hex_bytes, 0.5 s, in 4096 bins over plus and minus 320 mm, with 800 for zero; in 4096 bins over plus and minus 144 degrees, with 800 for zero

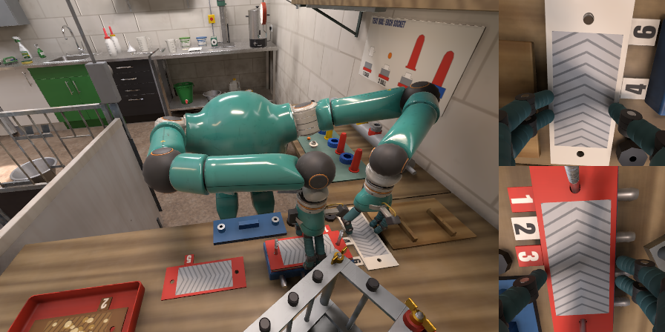R 112 495 326, 2 100 -2, 13 -2 -99, 74, tips 0 -47 145, 12 45 147, -12 45 147. L 289 529 401, 1 100 1, -99 2 -13, 58, tips 0 37 145, 12 -38 147, -12 -38 147. Base. Camera 552, -3 60 80, 100 5 0

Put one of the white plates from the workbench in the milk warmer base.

8018057008008008006B48008008008008008008008008008017FF6EB800800800A7C800800800800800800800800800800800800
